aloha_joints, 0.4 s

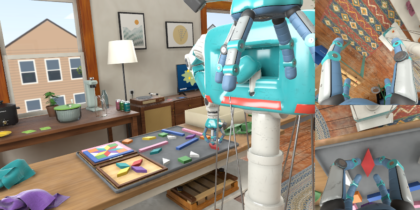R joints -60 68 -46 135 -15 -51 125, -137 -343 45, 0 0 -100, 53 -85 0, 45, tips 0 -29 123, 29 0 123, 0 29 123, -29 0 123. L joints 86 55 -62 75 -85 105 -52, 497 292 448, 1 1 -100, -1 -100 -1, 126, tips 0 73 123, 73 0 123, 0 -73 123, -73 0 123. Torso joints 589. Base. Camera 804 466 479, -58 -79 -18, -80 60 -7
[1.510, 0.961, -1.081, 1.301, -1.487, 1.836, -0.907, 1.00, 0.000, 0.073, 0.123, 0.073, 0.000, 0.123, 0.000, -0.073, 0.123, -0.073, 0.000, 0.123, -1.054, 1.182, -0.808, 2.348, -0.261, -0.883, 2.180, 0.36, 0.000, -0.029, 0.123, 0.029, 0.000, 0.123, 0.000, 0.029, 0.123, -0.029, 0.000, 0.123, 0.589, 0.000, 0.000, 0.000]

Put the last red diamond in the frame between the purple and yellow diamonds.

[1.509, 0.960, -1.081, 1.301, -1.488, 1.835, -0.906, 1.00, 0.000, 0.073, 0.123, 0.073, 0.000, 0.123, 0.000, -0.073, 0.123, -0.073, 0.000, 0.123, -1.025, 1.195, -0.849, 2.341, -0.287, -0.886, 2.212, 0.36, 0.000, -0.029, 0.124, 0.029, 0.000, 0.123, 0.000, 0.029, 0.123, -0.029, 0.000, 0.123, 0.589, 0.000, 0.000, 0.000]
